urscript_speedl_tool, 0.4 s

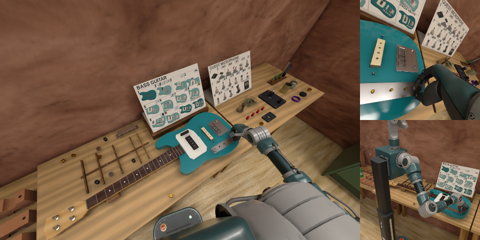R 318 697 399, -1 100 0, 1 0 100, 16, tips 14 32 124, 24 63 125, 6 62 125, -10 41 57, -22 41 52. Base. Head -17 53. Camera 770, 0 80 60, 100 0 0

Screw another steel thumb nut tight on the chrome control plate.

speedl(in_tool([0.000, -0.001, -0.001, 0.02, 0.00, 2.08]), a=5)
rq_move(253)
set_thumb([0.000, 0.000, 0.000])
set_index([0.000, 0.000, 0.000])
set_middle([0.000, 0.000, 0.000])
set_ring([-0.001, 0.003, -0.001])
set_little([-0.001, 0.002, -0.002])
set_base([0.000, 0.000, 0.000])
set_head([0.00, 0.00])
